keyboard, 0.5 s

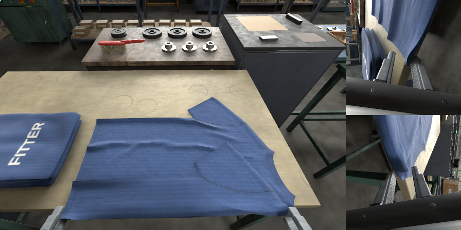R 328 526 85, 9 44 89, 1 -90 44, 31. L -312 525 87, -10 45 89, 3 89 -45, 30. Base. Head 0 49. Camera 1346, 0 75 66, 100 0 0

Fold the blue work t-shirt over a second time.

R> d13 r8 s16 k12 e4 l1 z5 L> a19 r12 s2 k9 j1 z3
